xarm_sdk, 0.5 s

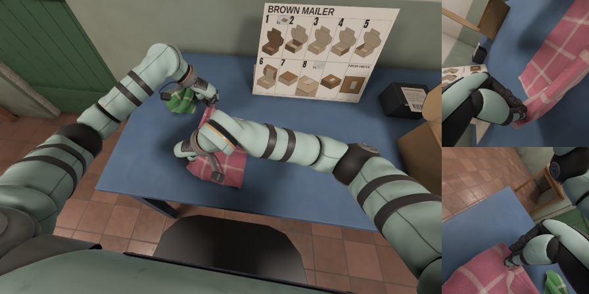R 329 139 90, 14 0 -99, 0 100 0, 0, tips 11 35 106, 17 43 106, 2 42 107. L 543 124 89, 20 0 -98, 1 100 0, 0, tips 11 -35 104, 17 -39 104, 4 -42 106. Base. Head 9 54. Camera 122 13 563, 48 9 -87, 15 -99 -2
right.set_servo_cartesian([328.6, 139.3, 89.8, -179.8, 8.1, 179.8])
right.set_gripper_position(0)
right.move_thumb(10.7, 34.9, 105.6)
right.move_index(17.2, 43.3, 105.8)
right.move_middle(2.2, 42.0, 107.3)
left.set_servo_cartesian([543.5, 123.7, 88.6, -179.9, 11.8, 179.4])
left.set_gripper_position(0)
left.move_thumb(11.1, -34.8, 104.4)
left.move_index(17.1, -39.0, 104.4)
left.move_middle(3.6, -42.0, 106.1)
base.move(0.0, 0.0, 0.0)
head.move(8.6, 54.3)

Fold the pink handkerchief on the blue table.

right.set_servo_cartesian([325.8, 107.0, 86.7, -179.7, 8.1, 176.5])
right.move_thumb(13.9, 51.8, 100.3)
right.move_index(16.5, 32.9, 102.1)
right.move_middle(3.6, 35.1, 103.8)
left.set_servo_cartesian([540.8, 89.4, 91.5, -179.9, 11.9, 176.1])
left.move_thumb(14.3, -49.8, 98.6)
left.move_index(16.1, -31.7, 100.8)
left.move_middle(4.0, -36.7, 103.1)
